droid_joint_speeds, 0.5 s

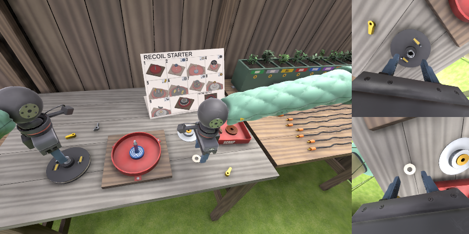R joints 120 32 -112 122 -71 73 -7, 601 -22 46, 0 0 -100, 100 -1 0, 56. L joints 127 72 -118 114 102 -93 -20, 654 462 87, 0 0 -100, -86 -50 0, 58. Torso joints 464. Base. Camera 301 167 560, 69 -18 -70, -20 -98 6

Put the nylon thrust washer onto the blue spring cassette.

[0.00, 0.00, 0.00, 0.00, 0.00, 0.00, 0.00, 0.49, 0.00, 0.00, 0.00, 0.00, 0.00, 0.00, 0.00, 0.47, 0.000, 0.000, 0.000, 0.000]
